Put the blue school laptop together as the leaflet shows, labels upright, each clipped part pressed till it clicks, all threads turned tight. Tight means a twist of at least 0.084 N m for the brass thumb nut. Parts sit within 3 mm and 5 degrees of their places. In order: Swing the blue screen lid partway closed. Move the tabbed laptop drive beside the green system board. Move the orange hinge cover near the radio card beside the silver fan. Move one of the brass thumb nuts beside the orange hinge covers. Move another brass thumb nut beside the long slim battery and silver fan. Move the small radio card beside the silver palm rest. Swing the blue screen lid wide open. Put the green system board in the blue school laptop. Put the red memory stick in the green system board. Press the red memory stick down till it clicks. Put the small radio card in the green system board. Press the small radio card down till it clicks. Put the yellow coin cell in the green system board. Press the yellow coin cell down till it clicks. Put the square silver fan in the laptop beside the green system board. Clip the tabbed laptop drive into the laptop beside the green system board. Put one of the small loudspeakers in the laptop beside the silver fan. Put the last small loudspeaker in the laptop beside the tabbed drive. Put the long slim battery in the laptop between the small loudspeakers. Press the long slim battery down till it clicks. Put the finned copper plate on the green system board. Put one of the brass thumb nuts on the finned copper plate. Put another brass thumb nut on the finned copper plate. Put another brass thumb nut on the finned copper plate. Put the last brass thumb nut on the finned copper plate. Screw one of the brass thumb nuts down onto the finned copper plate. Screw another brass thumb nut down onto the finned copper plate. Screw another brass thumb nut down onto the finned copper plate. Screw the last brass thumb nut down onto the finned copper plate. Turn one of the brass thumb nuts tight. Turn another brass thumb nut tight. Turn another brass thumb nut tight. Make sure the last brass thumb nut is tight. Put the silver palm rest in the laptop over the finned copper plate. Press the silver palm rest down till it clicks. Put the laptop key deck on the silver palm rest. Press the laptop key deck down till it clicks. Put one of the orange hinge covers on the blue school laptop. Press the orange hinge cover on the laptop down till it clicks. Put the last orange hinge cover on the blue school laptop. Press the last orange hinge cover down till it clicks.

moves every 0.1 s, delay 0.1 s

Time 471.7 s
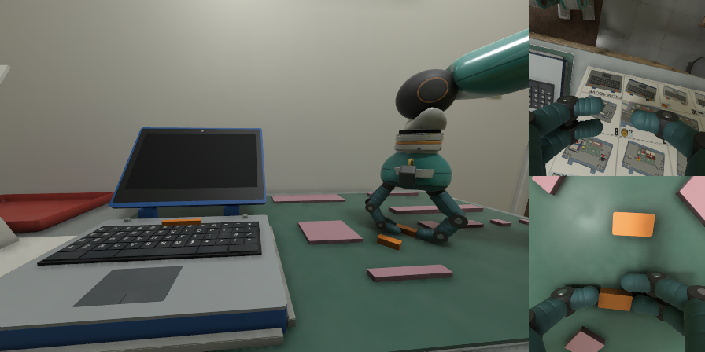C510 R562539320500600499425501566023t500475629i512510630m488520630e623457284 L400478267499600500404499474025t500522629i512480631m488480630e368445205

Ri500495500
Rt500503500i500501500
Rt500506499i500499499m500498499
Rt500508498i500498498m500496499
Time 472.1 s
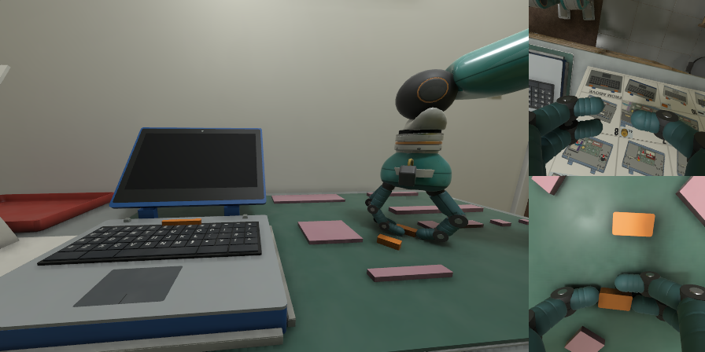C510 R562539320500600499425501566021t500475629i512507630m488520630e623457284 L400478267499600500404499474025t500522629i512480631m488480630e368445205

Rt500508498i500496498m500495499
Rt500506498m500494499
R500502500
hold
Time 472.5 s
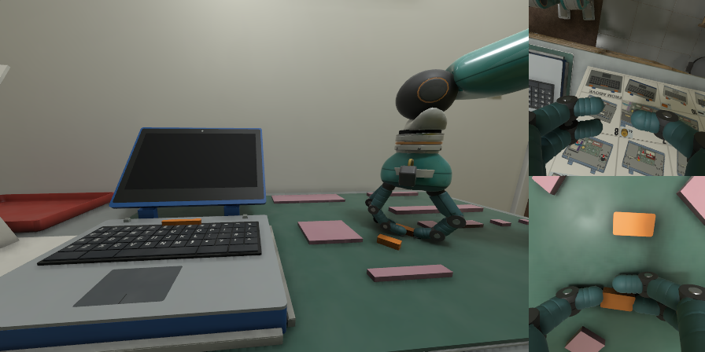C510 R562539320500600499425501566015t500480629i512503628m488521630e623457284 L400478267499600500404499474025t500522629i512480631m488480630e368445205

Ri500499500
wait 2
R500492500
R498483500
R493474500500499500500t500506498i500499500m500491497
R487469500500497500500
